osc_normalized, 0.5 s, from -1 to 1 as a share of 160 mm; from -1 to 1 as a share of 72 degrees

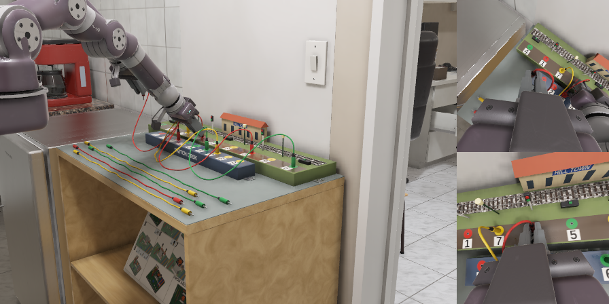R 670 86 58, 67 5 -74, 7 -100 -1, 9. L 556 251 185, 59 31 -75, 47 -88 0, 9. Base. Camera -167 -1174 408, 58 77 -27, 80 -61 -1

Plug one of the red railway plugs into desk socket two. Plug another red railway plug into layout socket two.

[0.009, 0.008, 0.036, 0.003, -0.011, 0.000, 1.00, 0.002, 0.001, -0.002, 0.000, 0.000, 0.000, 1.00, 0.000, 0.000, 0.000]
